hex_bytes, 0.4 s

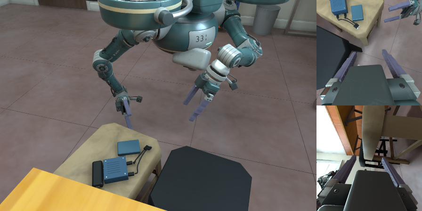R -120 667 714, 30 0 -95, 0 100 0, 80. L 114 520 621, -46 88 -6, -14 0 99, 80. Camera 940, 0 63 78, 100 0 0

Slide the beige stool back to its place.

done
